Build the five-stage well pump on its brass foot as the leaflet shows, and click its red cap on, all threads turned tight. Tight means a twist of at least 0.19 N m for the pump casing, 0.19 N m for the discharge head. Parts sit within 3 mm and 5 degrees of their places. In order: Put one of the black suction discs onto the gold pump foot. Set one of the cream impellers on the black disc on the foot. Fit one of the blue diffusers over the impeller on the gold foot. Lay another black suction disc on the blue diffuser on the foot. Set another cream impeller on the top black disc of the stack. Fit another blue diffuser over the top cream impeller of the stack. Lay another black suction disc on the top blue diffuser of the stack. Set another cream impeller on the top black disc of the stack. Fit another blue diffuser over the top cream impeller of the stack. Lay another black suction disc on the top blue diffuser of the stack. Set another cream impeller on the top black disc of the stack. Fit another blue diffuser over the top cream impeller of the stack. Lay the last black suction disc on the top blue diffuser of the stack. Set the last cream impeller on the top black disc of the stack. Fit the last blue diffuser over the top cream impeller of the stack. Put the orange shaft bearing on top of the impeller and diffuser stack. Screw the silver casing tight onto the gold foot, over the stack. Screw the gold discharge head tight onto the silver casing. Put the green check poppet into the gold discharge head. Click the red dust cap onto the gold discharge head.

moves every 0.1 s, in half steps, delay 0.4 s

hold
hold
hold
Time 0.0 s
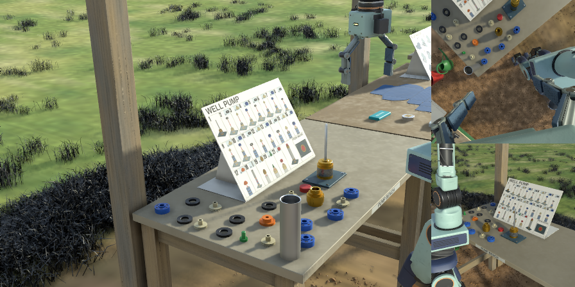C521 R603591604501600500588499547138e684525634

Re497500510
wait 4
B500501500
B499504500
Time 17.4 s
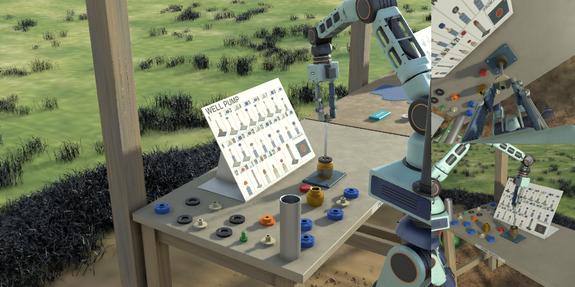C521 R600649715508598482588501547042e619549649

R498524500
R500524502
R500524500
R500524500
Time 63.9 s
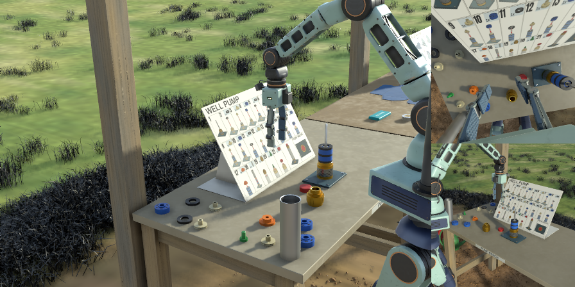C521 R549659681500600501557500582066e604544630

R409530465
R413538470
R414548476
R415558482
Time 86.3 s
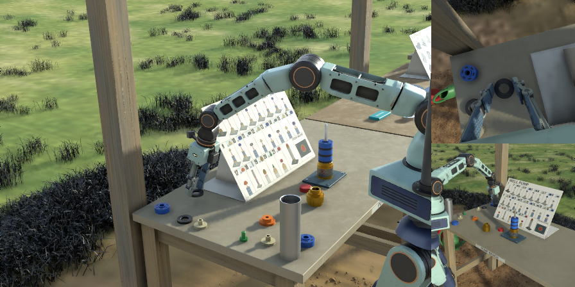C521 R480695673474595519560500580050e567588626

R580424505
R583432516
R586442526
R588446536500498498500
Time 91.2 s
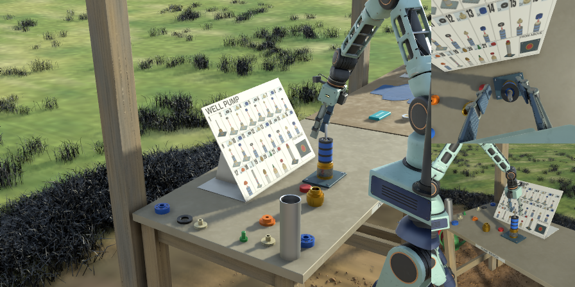C521 R592664715475595516556500583066e632540642

R416502440496502496500
R417506438496500496500
R417510438496500496500e447510474
R421514438496500496500
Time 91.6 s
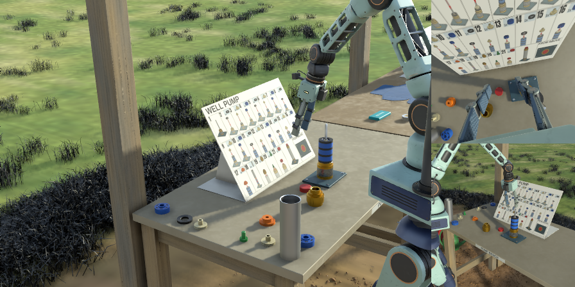C521 R573659706478596515556500583066e622539635

R419516436496500496500
R419516436497500494500
R421520437495500493500
R423522435494500495500
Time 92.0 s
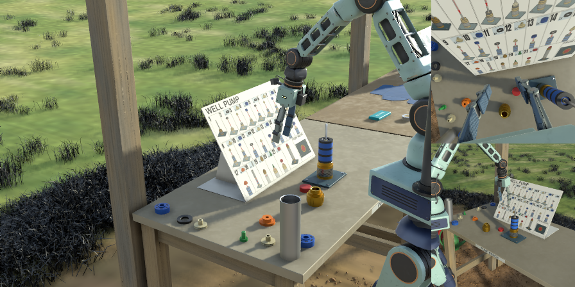C521 R555660693482598512557500582066e612540630

R423524435496502496500
R425526435496502496500
R425530437496500496500
R427530437496500496500
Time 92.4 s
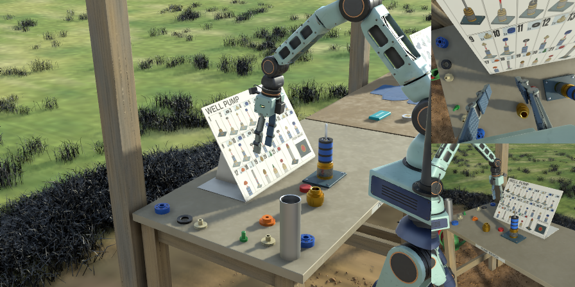C521 R537664679487599509557500582066e600545625

R427532435494500495500
R425536433494500495500
R427540437496500498500
R428542439496500498500
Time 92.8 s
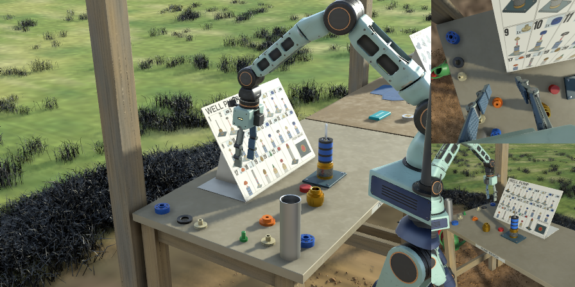C521 R520669665491599507558500581066e588552621

R431546438496500498500
R434550442498500498500
R442552447498500498500
R450550458498502498500
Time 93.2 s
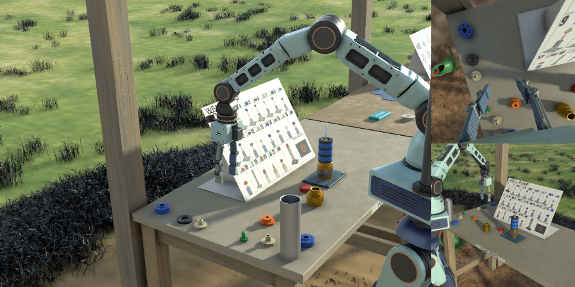C521 R504677651495600503558500581066e576564617

R461546469
R472538479498500500500
R485520490
R496506500
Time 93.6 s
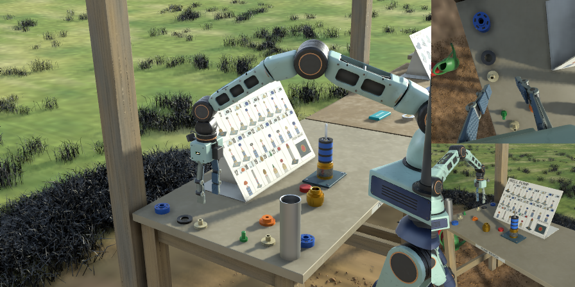C521 R490688638498600501559500581066e566581613

hold
hold
hold
hold
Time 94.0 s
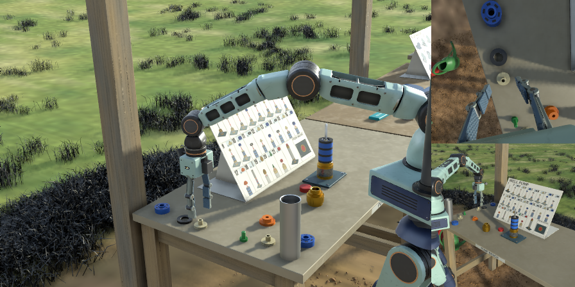C521 R483696633500600500559500581066e562593612

R500526500
R500552502
R500554502
R498538500500500502466
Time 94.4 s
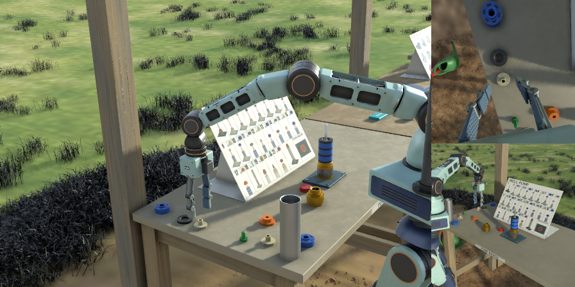C521 R483696634499600500559500581066e562592612

R500524498
R500514500
R500508500
hold
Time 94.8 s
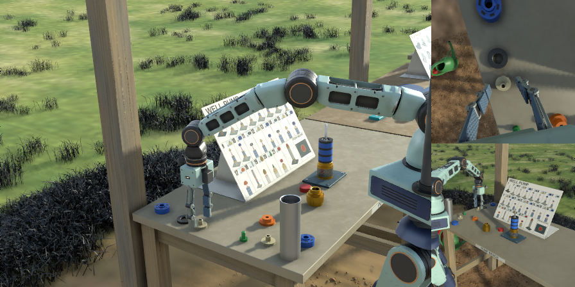C521 R483705634499600500559500581066e560598612

hold
hold
hold
R509482505
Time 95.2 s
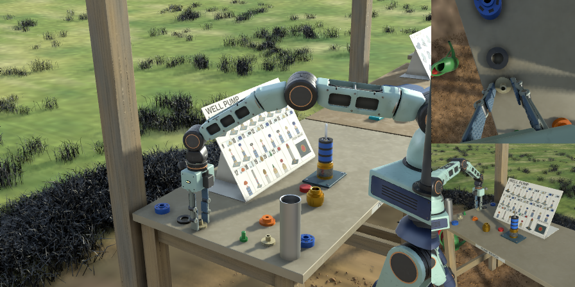C521 R483707634499600500559501581042e560600613

R521460512
R531444524
R545442531
R556442541
R565440548500502500500
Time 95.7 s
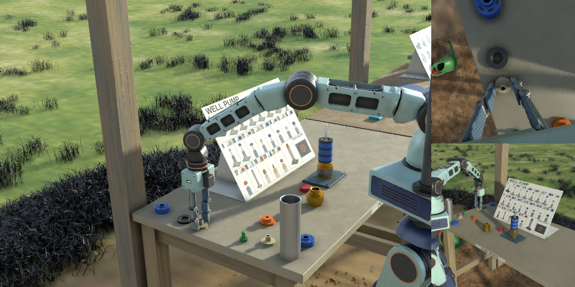C521 R484705634499600500559501581041e561594613

R573440551e543422515
R574444553500502498500
R574448553
R576452553498502498500
